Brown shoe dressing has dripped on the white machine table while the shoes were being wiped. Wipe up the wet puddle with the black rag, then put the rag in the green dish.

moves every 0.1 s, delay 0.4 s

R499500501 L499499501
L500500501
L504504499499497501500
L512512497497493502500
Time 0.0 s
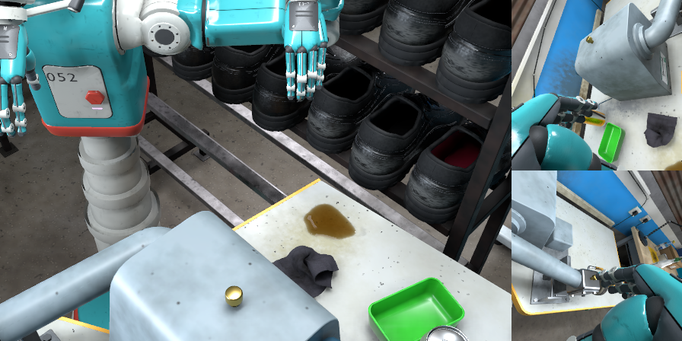C546 R437610381500600500501500400063t510492581i514569582m503570583r492570580l481569568e388592415 L512617406500600500499500600063t510508581i514431582m503430583r492430580l481431568e520625453

L520520494496489502500
R499499502 L526529491497486503500e498531496
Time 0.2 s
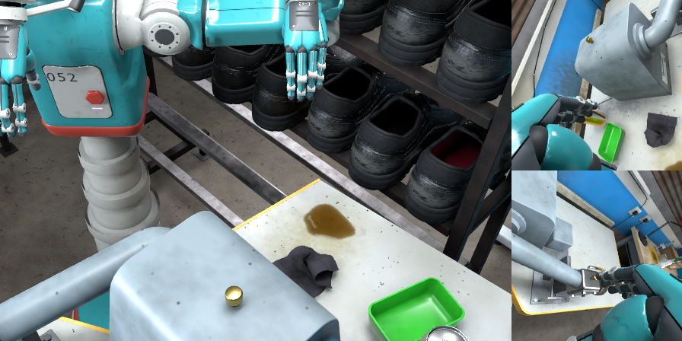C546 R437610381500600500501500400063t510492581i514569582m503570583r492570580l481569568e388592414 L512617406500600500499500600063t510508581i514431582m503430583r492430580l481431568e520625453

L529539488497483503500e495538495
L527548486497482503500e491543493
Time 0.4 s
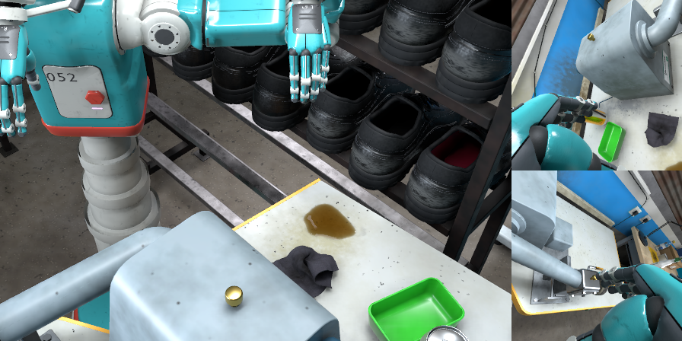C546 R437610381500600500501500400063t510492581i514569582m503570583r492570580l481569568e388592414 L514619405499600499496501600063t510508581i514431582m503430583r492430580l481431568e520625453

L522555485499482503500e486546491
L514558484501483502500e479546486
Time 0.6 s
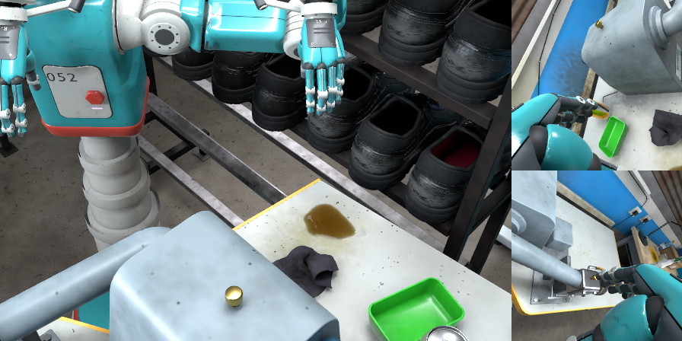C546 R437610381500600500501500400063t510492581i514569582m503570583r492570580l481569568e388592414 L519624404497600496487504599063t510508581i514431582m503430583r492430580l481431568e520630453

L505559482502485500500e473544483
L495556481503487499500e469540481
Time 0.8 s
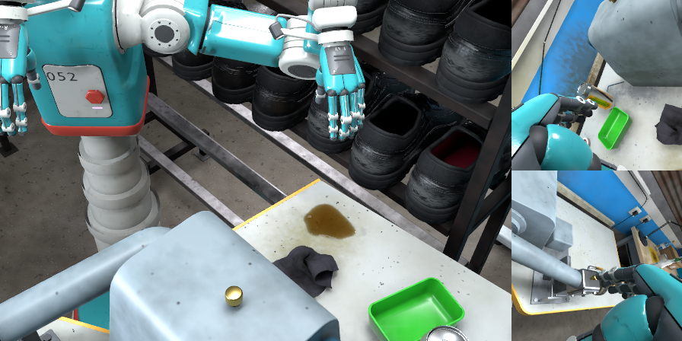C546 R437610381500600500501500400063t510492581i514569582m503570583r492570580l481569568e388591414 L525633400495600493474505597063t510508581i514431582m503430583r492430580l481431568e519638452

L486550481504490498500e467535480
L480541481504493497500e466527481
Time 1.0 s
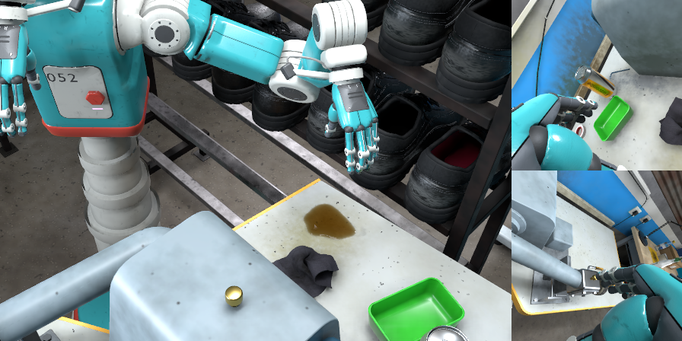C546 R437610381500600500501500400063t510492581i514569582m503570583r492570580l481569568e388592415 L530645397493599492462505592063t510508581i514431582m503430583r492430580l481431568e517648450

L478531483503495497500e468520482
L479522486503497497500e472514485
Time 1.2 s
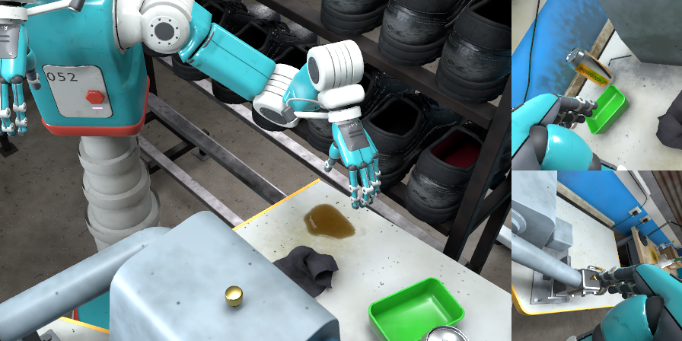C546 R437610381500600500501500400063t510492581i514569582m503570583r492570580l481569568e388591414 L530658393494600493453503588063t510508581i514431582m503430583r492430580l481431568e511658446

L482515490e479510488
L488508494501499498500e486505492
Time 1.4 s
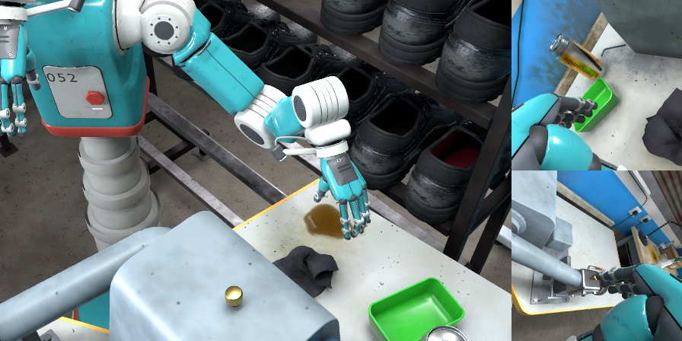C546 R437610381500600500501500400063t510492581i514569582m503570583r492570580l481569568e388592415 L527668388496600496447501585063t510508581i514431582m503430583r492430580l481431568e504666442

L494503498
hold
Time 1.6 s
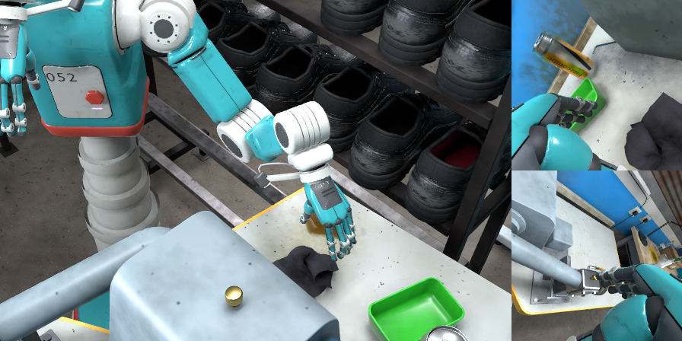C546 R437610381500600500501500400063t510492581i514569582m503570583r492570580l481569568e388591415 L522674384498600498444500583063t510508581i514431582m503430583r492430580l481431568e497671439

hold
hold
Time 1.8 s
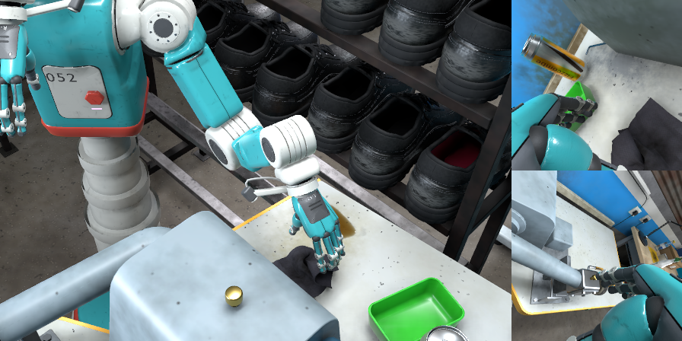C546 R437610381500600500501500400063t510492581i514569582m503570583r492570580l481569568e388592415 L519677382499600500444500583063t510508581i514431582m503430583r492430580l481431568e492673436

hold
hold
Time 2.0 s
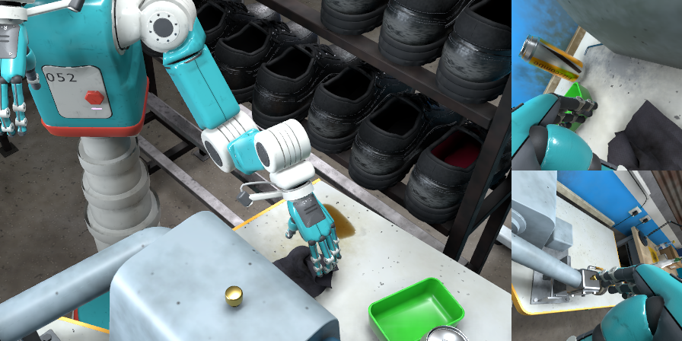C546 R437610381500600500501500400063t510492581i514569582m503570583r492570580l481569568e388591415 L518678382500600500443500582063t510508581i514431582m503430583r492430580l481431568e490673436

L498498502
hold
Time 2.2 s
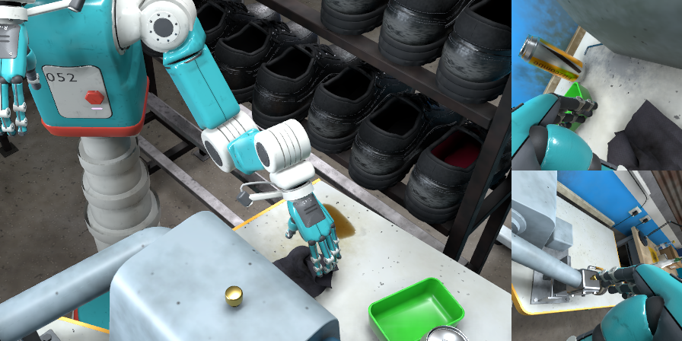C546 R437610381500600500501500400063t510492581i514569582m503570583r492570580l481569568e388592415 L518678382500600500443500582063t510508581i514431582m503430583r492430580l481431568e490674436

hold
hold
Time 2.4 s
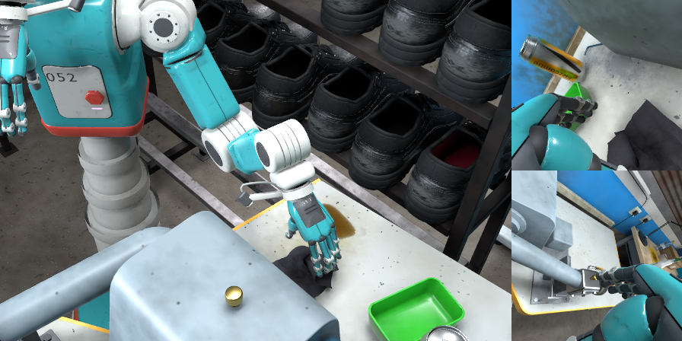C546 R437610381500600500501500400063t510492581i514569582m503570583r492570580l481569568e388592415 L518678382500600500443500582063t510508581i514431582m503430583r492430580l481431568e490673436

L500508504499500500500t500495501i500505501m500505500r500505500l500503502
L501517506498500499500
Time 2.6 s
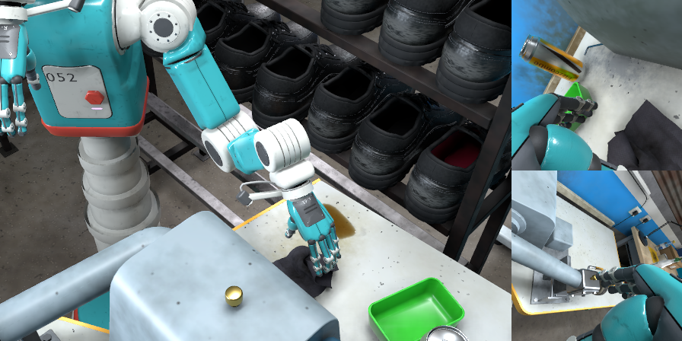C546 R437610381500600500501500400063t510492581i514569582m503570583r492570580l481569568e388592415 L518677382500600500443500582063t510508581i514431582m503430583r492430580l481431568e490674436

L501524505t500494500i500506500m500505500r500505500l500504502
L500526504499500499500t500496500i500504500m500505500r500505500l500504502
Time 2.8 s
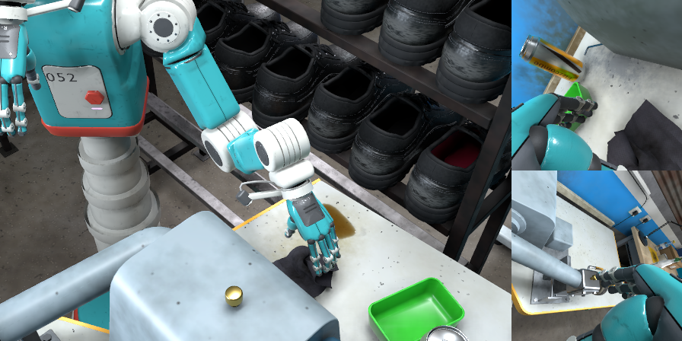C546 R437610381500600500501500400063t510492581i514569582m503570583r492570580l481569568e388592415 L518677382500600500443500582063t510508581i514431582m503430583r492430580l481431568e490674436

L499522503i500502500m500501500l500504502
L499517502t500489501i500505501m500504500r500503500
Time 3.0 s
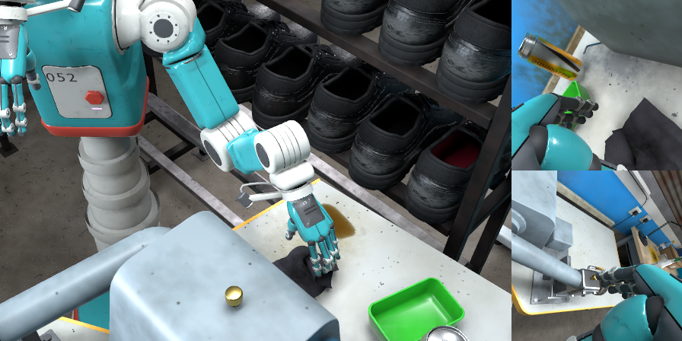C546 R437610381500600500501500400063t510492581i514569582m503570583r492570580l481569568e388592415 L518679382500600500443500582063t510506582i514432583m503431583r492431580l481432568e490674437

L499513501t500499500i500500499m500501500
L499510501t500488500i500505500m500504500r500505500l501504501
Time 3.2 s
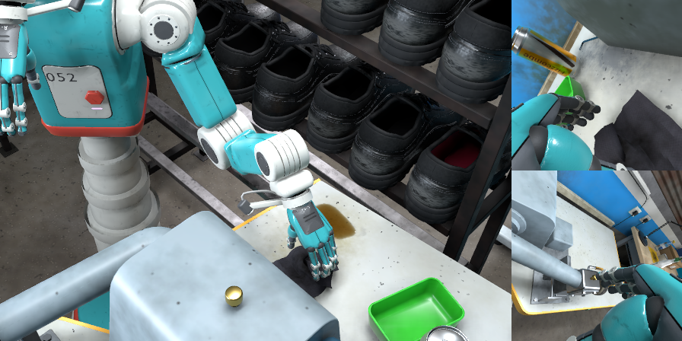C546 R437610381500600500501500400063t510492581i514569582m503570583r492570580l481569568e388592415 L519685383501600498443502582055t510501582i514437583m503436583r492435580l481435570e488676440

L499506501t500503499i500497499m500501500r500501500l500501500
Lt500496500i500502500m500503500r500505500l500504500
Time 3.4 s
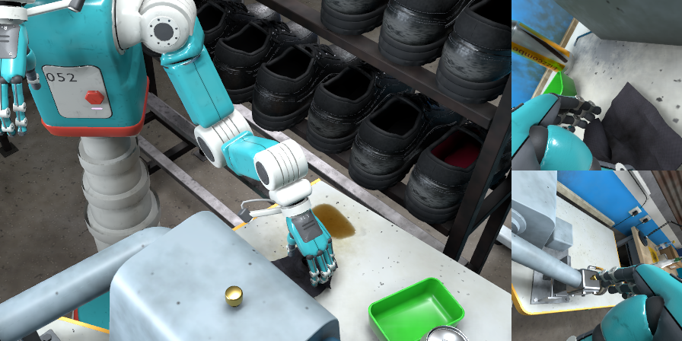C546 R437610381500600500501500400063t510492581i514569582m503570583r492570580l481569568e388592415 L519690384501600498443502582052t510500582i514439583m503437583r492438580l481438571e487678442

Lt500492499i500506500m500505500r500506500l500505500
Lt500493499i500505500m500504500
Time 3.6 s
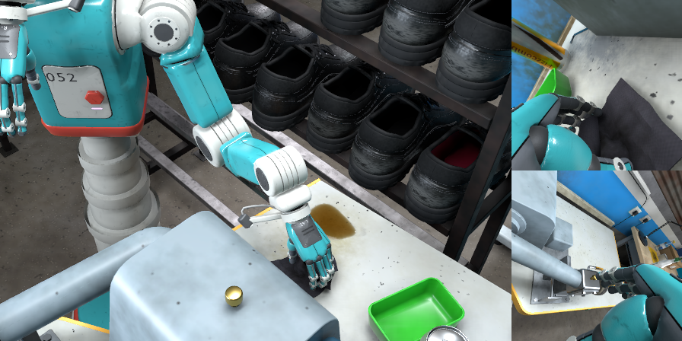C546 R437610381500600500501500400063t510492581i514569582m503570583r492570580l481569568e388592415 L519693384501600498443502582046t510496583i514441583m503439583r492439580l481439571e486678443

Li500503500m500504500r500505500l500504500
L499500501i500503500m500505500r500506500l500506500
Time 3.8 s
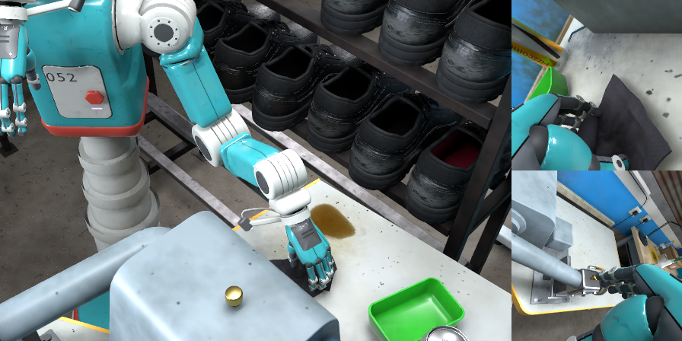C546 R437610381500600500501500400063t510492581i514569582m503570583r492570580l481569568e388592415 L519694384501600498443502582043t510493582i514441583m503440583r492441580l482441572e485678444

L499501501t500501500i500502500m500504500
L499502501i500502500
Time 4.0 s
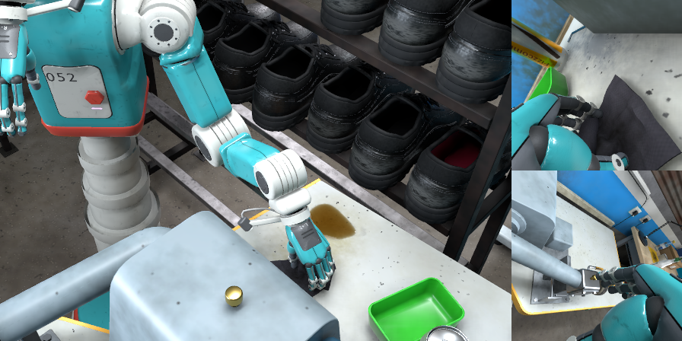C546 R437610381500600500501500400063t510492581i514569582m503570583r492570580l481569568e388592415 L519694384501600498443502582034t510488582i514445583m503443583r492446580l482445572e485678444

Lm500502500r500502500l500502500
hold
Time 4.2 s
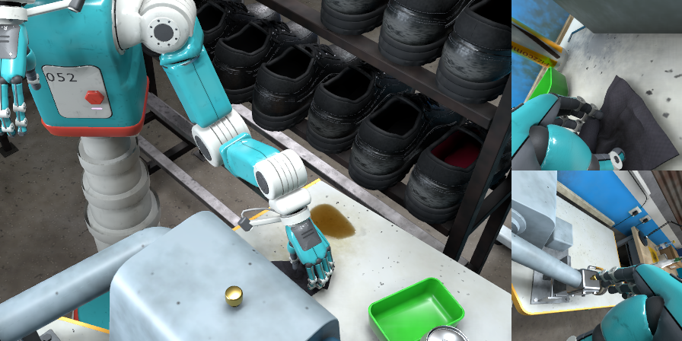C546 R437610381500600500501500400063t510492581i514569582m503570583r492570580l481569568e388592415 L519694384501600498443502582031t510487582i514446583m503445583r492449580l482447572e485678444

R499500501
Lr500501500l500501500
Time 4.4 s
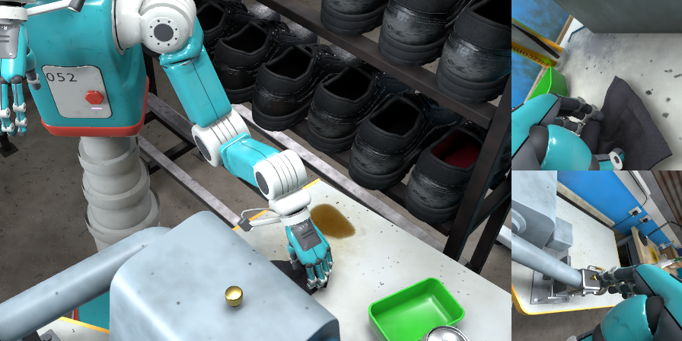C546 R437610381500600500501500400063t510492581i514569582m503570583r492570580l481569568e388592415 L519694384501600498443503582030t510487582i514448583m503448582r492452580l482451572e485678444

L501501503
L505500509
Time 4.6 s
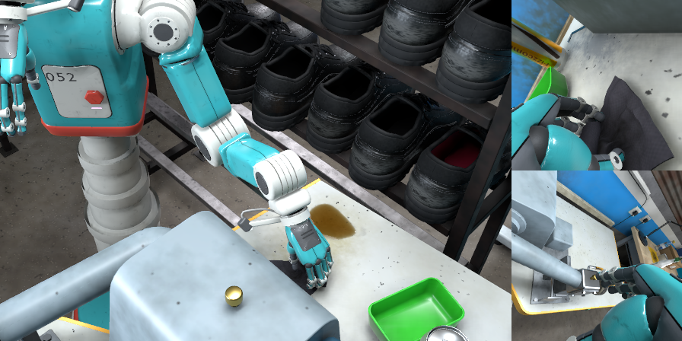C546 R437610381500600500501500400063t510492581i514569582m503570583r492570580l481569568e388592415 L519694384502600498443503582029t510487582i514448583m503448582r492453580l482452572e485678444

L509500514
L511499517
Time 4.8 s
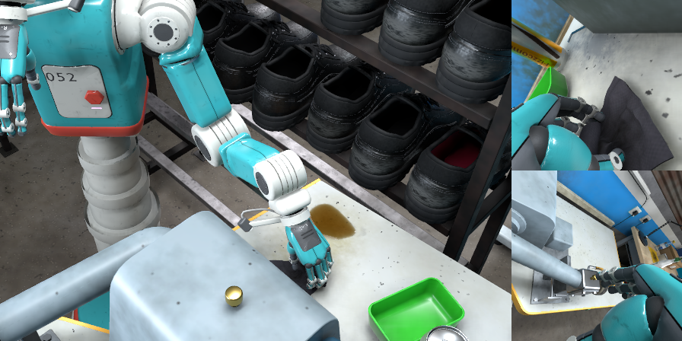C546 R437610381500600500501500400063t510492581i514569582m503570583r492570580l481569568e388592414 L519694384502600498444503582029t510487582i514448583m503449582r492453580l482452572e485678444

L512499519
L513500519
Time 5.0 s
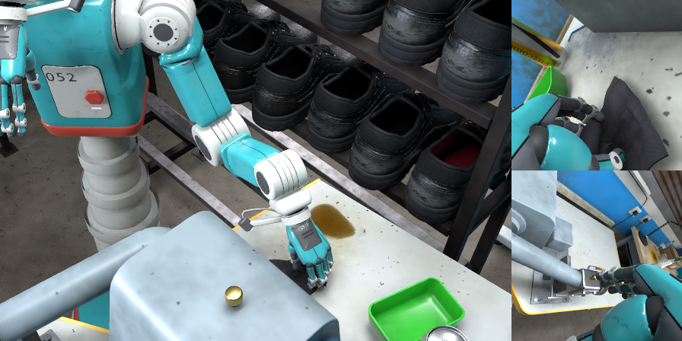C546 R437610381500600500501500400063t510492581i514569582m503570583r492570580l481569568e388592414 L519694384501600498444503582028t510487582i514449583m503449582r492454580l482453572e485678444

L513500519r500501500
L513499519
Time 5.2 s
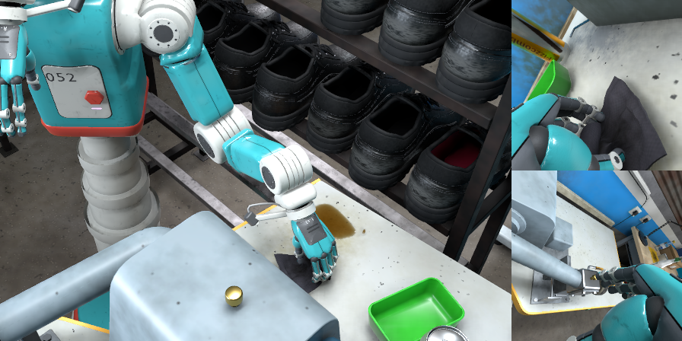C546 R437610381500600500501500400063t510492581i514569582m503570583r492570580l481569568e388592414 L521694387501600498444502582028t510487582i514449583m503449582r492454580l482453572e486679446

L513499519
L512500519
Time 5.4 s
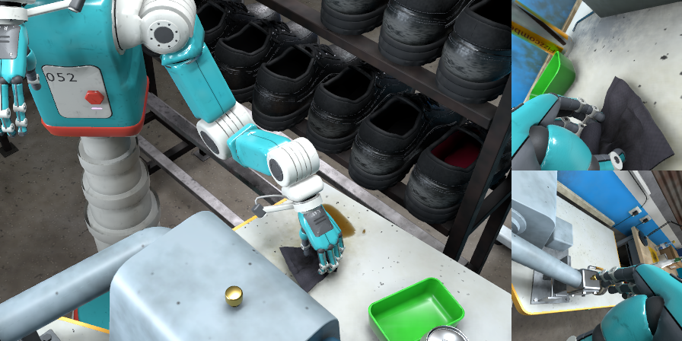C546 R437610381500600500501500400063t510492581i514569582m503570583r492570580l481569568e388592415 L524694391501600498443502582029t510488582i514449583m503449582r492454580l482453572e487679448

L512500518
L512499518
